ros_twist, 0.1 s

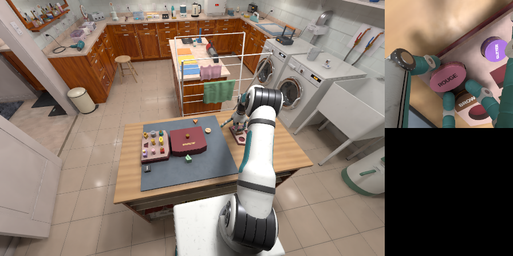R 650 -279 35, 0 -3 -100, -100 -4 0, 48, tips 0 -32 146, 106 -34 135, 19 26 146, -19 26 146, -101 -33 138. Base. Camera 20 170 839, 64 -12 -76, -19 -98 0

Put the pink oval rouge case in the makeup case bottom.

twist: {linear: {x: -0.001, y: 0.040, z: 0.050}, angular: {x: -0.01, y: -0.07, z: 0.17}}
gripper: {position: 0.048}
thumb: {thumb_x: 0.000, thumb_y: 0.000, thumb_z: 0.000}
index: {index_x: 0.006, index_y: -0.006, index_z: -0.014}
middle: {middle_x: -0.011, middle_y: 0.004, middle_z: -0.006}
ring: {ring_x: 0.000, ring_y: 0.000, ring_z: 0.000}
little: {little_x: -0.025, little_y: -0.001, little_z: -0.023}
cmd_vel: {linear: {x: 0.000, y: 0.000}, angular: {z: 0.00}}
